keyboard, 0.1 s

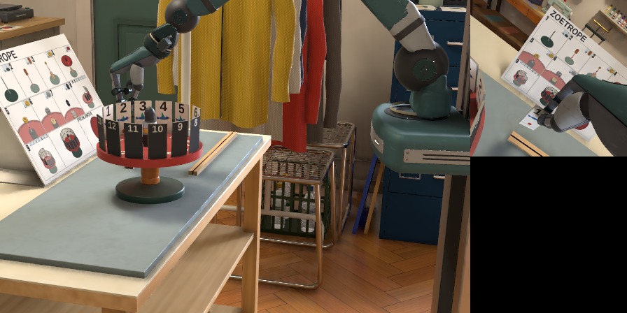R -234 390 1698, -5 99 -12, -97 -2 24, 0, tips 15 39 125, 17 52 126, 7 43 69. Camera 541, 1 28 96, 100 -2 0

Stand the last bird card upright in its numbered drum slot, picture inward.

> a9 r9 s21 q1
